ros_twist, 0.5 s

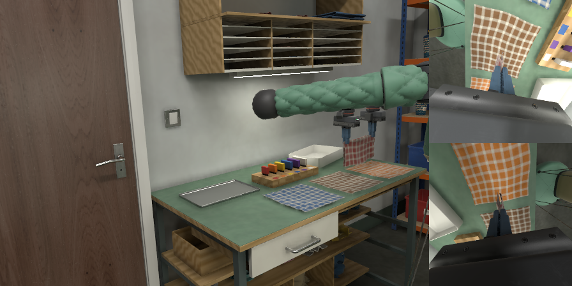R 556 -198 1001, 0 0 -100, -100 -2 0, 2. L 554 16 1001, 0 0 -100, 100 2 0, 3. Base. Camera -427 1423 1346, 81 -55 -19, -57 -82 -6

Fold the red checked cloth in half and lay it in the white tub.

right_twist: {linear: {x: 0.007, y: -0.013, z: -0.001}, angular: {x: 0.00, y: 0.00, z: 0.00}}
right_gripper: {position: 0.000}
left_twist: {linear: {x: 0.006, y: -0.015, z: -0.001}, angular: {x: 0.00, y: 0.00, z: 0.02}}
left_gripper: {position: 0.006}
cmd_vel: {linear: {x: 0.000, y: 0.000}, angular: {z: 0.000}}
